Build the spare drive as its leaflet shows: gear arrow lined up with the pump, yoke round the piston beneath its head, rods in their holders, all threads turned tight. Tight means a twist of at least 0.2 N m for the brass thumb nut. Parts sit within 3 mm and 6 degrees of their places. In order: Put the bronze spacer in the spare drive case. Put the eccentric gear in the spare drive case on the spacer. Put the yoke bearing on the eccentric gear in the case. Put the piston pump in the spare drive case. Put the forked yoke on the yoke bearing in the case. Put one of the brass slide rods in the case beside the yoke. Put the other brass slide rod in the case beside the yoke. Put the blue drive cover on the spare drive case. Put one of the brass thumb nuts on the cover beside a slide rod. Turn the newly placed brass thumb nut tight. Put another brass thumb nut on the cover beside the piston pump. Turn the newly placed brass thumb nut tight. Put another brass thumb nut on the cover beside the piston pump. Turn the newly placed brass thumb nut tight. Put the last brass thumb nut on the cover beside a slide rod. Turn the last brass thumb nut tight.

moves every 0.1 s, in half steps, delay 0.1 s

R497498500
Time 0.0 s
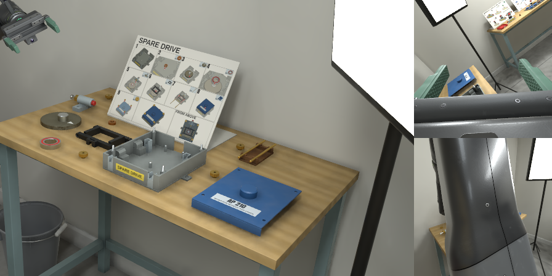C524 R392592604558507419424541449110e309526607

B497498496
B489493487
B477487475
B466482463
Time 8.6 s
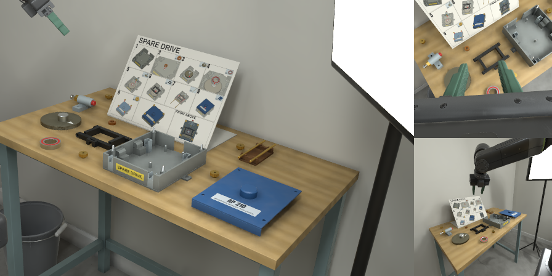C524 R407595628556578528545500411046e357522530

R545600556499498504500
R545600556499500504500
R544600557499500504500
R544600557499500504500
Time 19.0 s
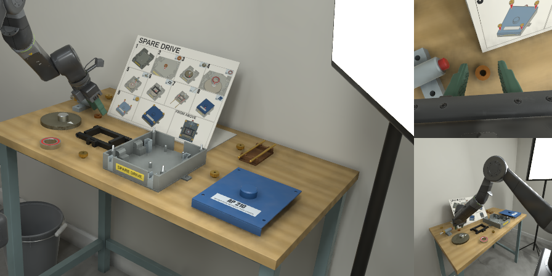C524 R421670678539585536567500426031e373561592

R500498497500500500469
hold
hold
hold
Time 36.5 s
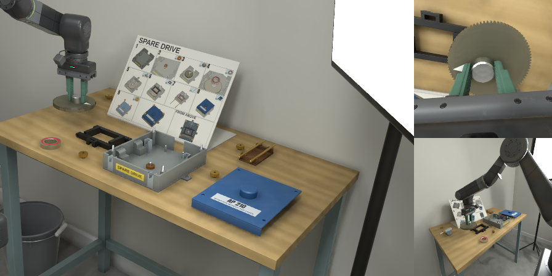C524 R414649641500600500402500520035e376542571

R595494420500448500500
R595494420500448500500
R594494419500448500500
R594494419498448499500
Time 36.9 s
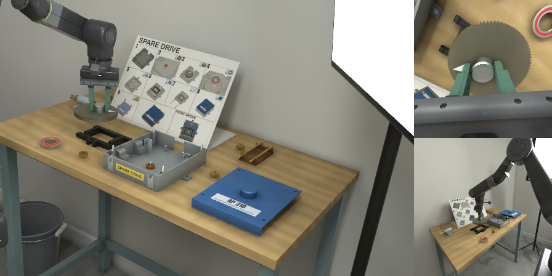C524 R435649624499600500402499480035e386540564

R594494419498448499500
R594494419500448500500
R594496419500448500500
R591502422501448498500
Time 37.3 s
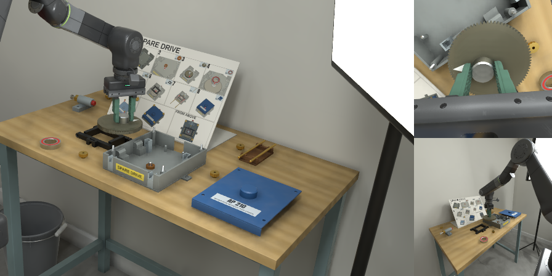C524 R455649607499600500418499443035e396540557

R584510427501452498500
R570530441500460500500
R553548455498470499500
R528554476498484499500
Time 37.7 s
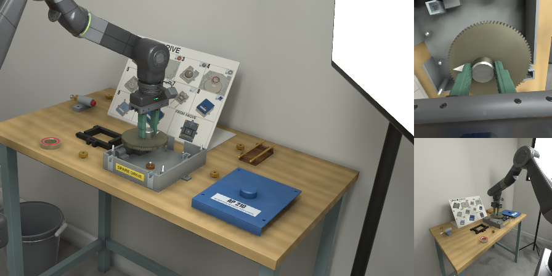C524 R473655593499600500442500419035e407545555

R505544491
R494522501
hold
R497494500
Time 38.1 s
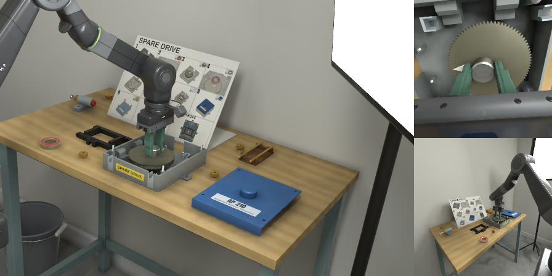C524 R475663591500600500445500416035e410547556

hold
hold
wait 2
R494494501
hold
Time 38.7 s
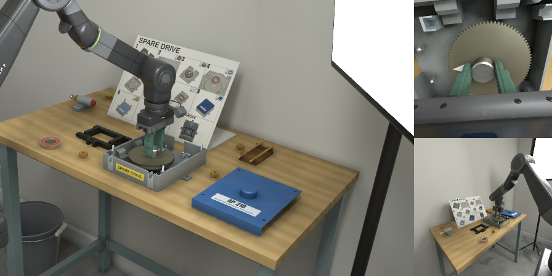C524 R475664591500600500445500416035e410548557

hold
R498492499
hold
R498496499
R497500500
R497504500502502501500
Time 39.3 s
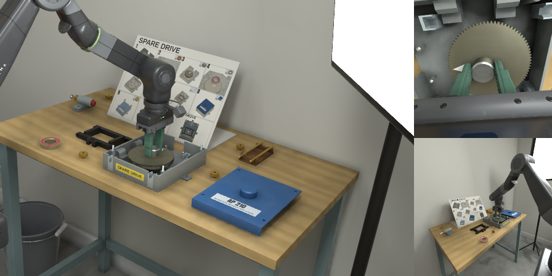C524 R475664591500600500445500416035e410548557

R497504500
R498502499
R498502499
R497504497
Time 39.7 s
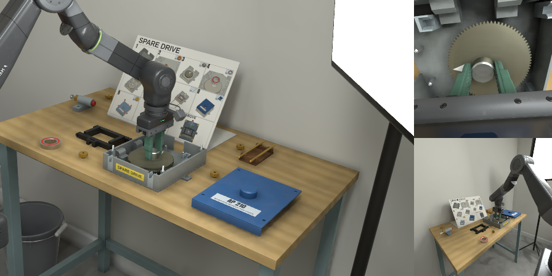C524 R475666591499600501444500417035e411549557

R497504497
R497506500
R497504500
R497502500
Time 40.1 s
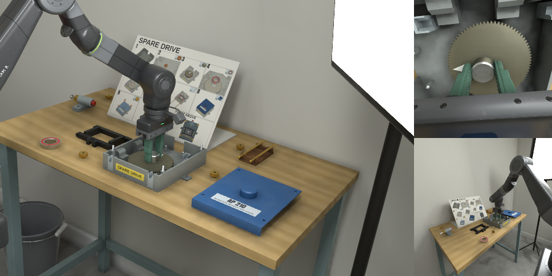C524 R475669591499600501444500417035e412550558

hold
hold
R498494499500500500500
hold
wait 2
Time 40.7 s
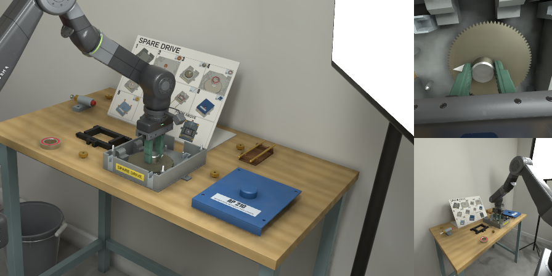C524 R475669591499600500444500417035e412550558

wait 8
R497496500500500500513
R496504499
hold
hold
R498502499
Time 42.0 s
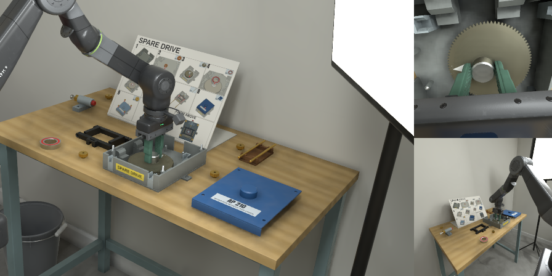C524 R475669591500600500444500417048e412550558

R498500499
hold
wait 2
R495482491491496492537
R493462481478492482500
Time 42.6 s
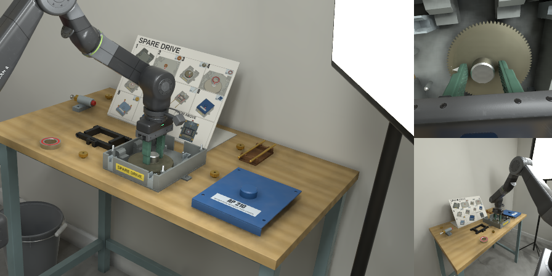C524 R475668590501600497445499416048e411549558

R486448476465486463500
R483440480457476446500
R473436511462462437500
R463440545471452434500
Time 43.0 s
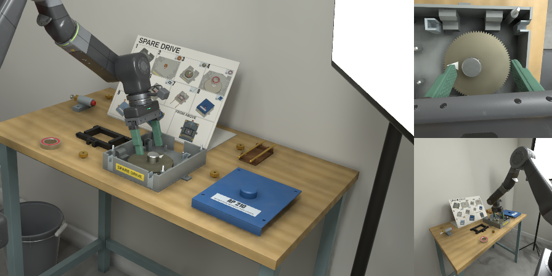C524 R471656588539589475460492409085e397542560

R445454569485446443500
R425472581495442456500
R411488579500444472500
R400502573503448481500
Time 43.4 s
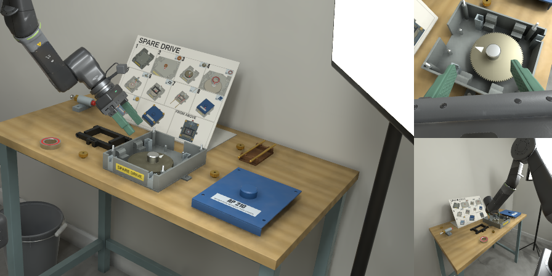C524 R456649604573568494497494400085e384537561

R395512561505450488500
R391520550504452495500
R386526537503456500500
R383530528502458504500
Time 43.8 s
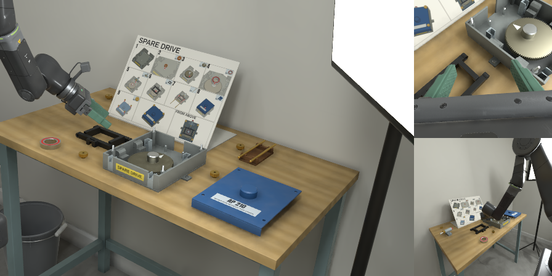C524 R432653616574563522532495405085e377536562

R383536515501458506500
R384540505499460510500
R389544493498466512500
R401546485498470512500
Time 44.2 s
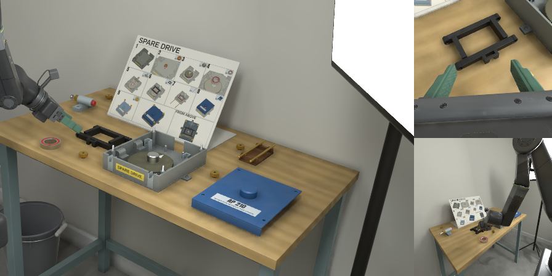C524 R407661617562567541557497418085e372536563

R428542487497478510500
R456534490498486509500
R480520493
hold
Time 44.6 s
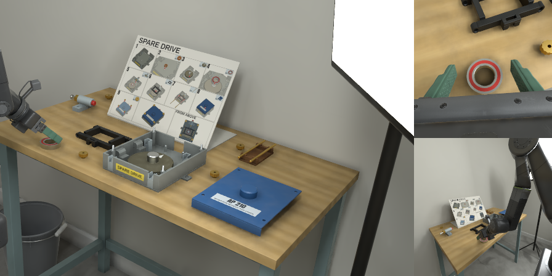C524 R396668615553571547566500425085e372538567

hold
hold
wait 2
R503500497
hold
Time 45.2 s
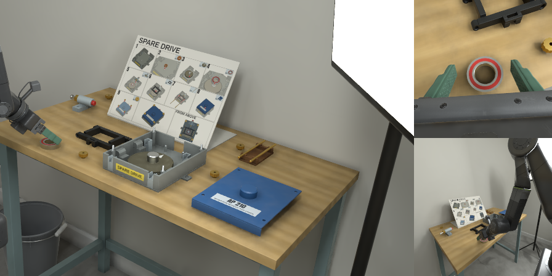C524 R396668615553571547567500425085e372538567

hold
hold
R501508498
R501518498
R500522500501500498500
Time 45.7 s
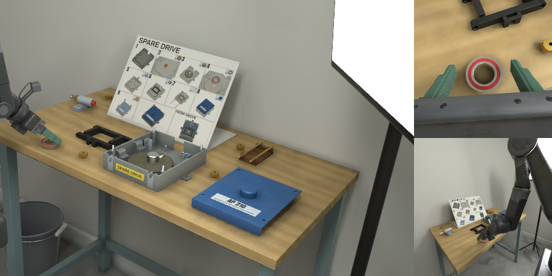C524 R397670615553571547566500425085e374540569

R498518499
R500510497
hold
hold
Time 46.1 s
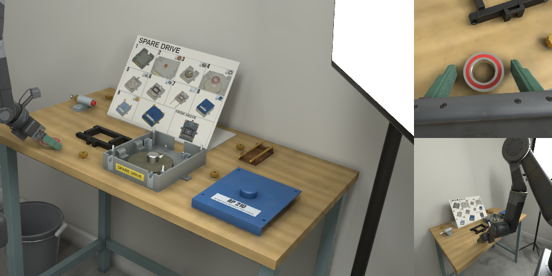C524 R397673615553570547566500425085e375542573

R498500499500500500460
R498500499500500500460
R498498499500500500460
hold
